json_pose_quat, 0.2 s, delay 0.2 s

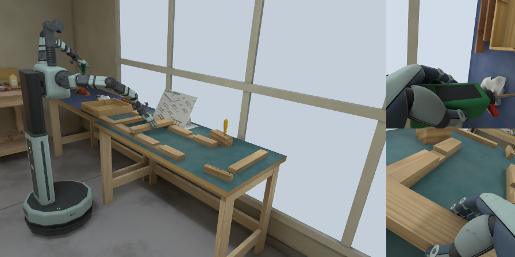R 573 -528 70, 50 7 -86, 0 -100 -8, 52, tips 13 7 105, 17 71 105, 3 72 106, -11 72 102. L 500 465 378, 20 43 -88, -94 35 -4, 36, tips 10 -21 105, 22 -68 106, 4 -70 107, -12 -93 101. Base. Camera -711 -2109 766, 70 63 -33, 68 -73 7
{"right": {"position": [0.573, -0.528, 0.070], "rotation": [0.040, -0.965, 0.011, -0.257], "gripper": 0.052, "thumb": [0.013, 0.007, 0.105], "index": [0.017, 0.071, 0.105], "middle": [0.003, 0.072, 0.106], "ring": [-0.011, 0.072, 0.102]}, "left": {"position": [0.500, 0.465, 0.378], "rotation": [0.212, -0.558, 0.793, 0.121], "gripper": 0.036, "thumb": [0.010, -0.021, 0.105], "index": [0.022, -0.068, 0.106], "middle": [0.004, -0.070, 0.107], "ring": [-0.012, -0.093, 0.101]}, "base": [0.000, 0.000, 0.000]}

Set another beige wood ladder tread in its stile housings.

{"right": {"position": [0.573, -0.528, 0.068], "rotation": [0.037, -0.965, 0.006, -0.259], "gripper": 0.037, "thumb": [0.014, 0.042, 0.097], "index": [0.017, 0.050, 0.102], "middle": [0.004, 0.061, 0.104], "ring": [-0.010, 0.066, 0.101]}, "left": {"position": [0.499, 0.465, 0.379], "rotation": [0.212, -0.558, 0.793, 0.120], "gripper": 0.021, "thumb": [0.013, -0.057, 0.090], "index": [0.020, -0.050, 0.103], "middle": [0.004, -0.056, 0.104], "ring": [-0.011, -0.092, 0.101]}}
